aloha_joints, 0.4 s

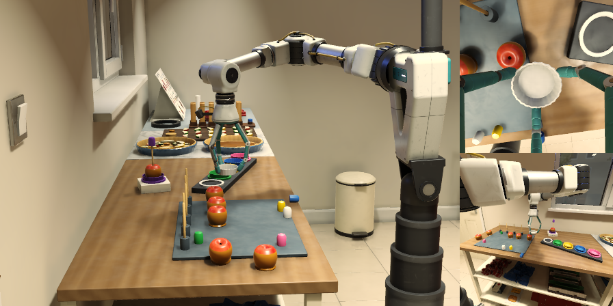R joints 106 57 -111 97 -84 80 -13, 524 -274 912, 0 0 -100, -64 -77 0, 66, tips 0 -39 199, 34 20 200, -34 20 200. Torso joints 335. Base. Camera 572 1597 1379, -3 -98 -22, -100 3 -1
[1.858, 1.002, -1.941, 1.687, -1.465, 1.389, -0.223, 0.38, 0.000, -0.039, 0.199, 0.034, 0.020, 0.200, -0.034, 0.020, 0.200, 0.335, 0.000, 0.000, 0.000]

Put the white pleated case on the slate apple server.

[1.829, 1.077, -1.960, 1.442, -1.451, 1.383, -0.564, 0.29, 0.000, -0.033, 0.199, 0.027, 0.016, 0.199, -0.027, 0.015, 0.199, 0.334, 0.000, 0.000, 0.000]
